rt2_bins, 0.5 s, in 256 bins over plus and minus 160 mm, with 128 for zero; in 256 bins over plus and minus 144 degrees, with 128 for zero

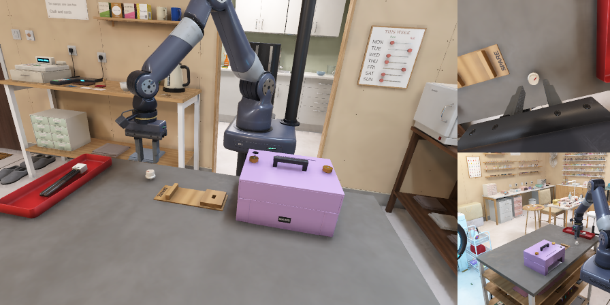R 425 -285 947, -1 0 -100, 2 -100 0, 40. Base. Camera 1094 84 1290, -91 -16 -39, -20 98 6

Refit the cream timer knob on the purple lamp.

0 126 129 102 128 128 128 163 128 128 128
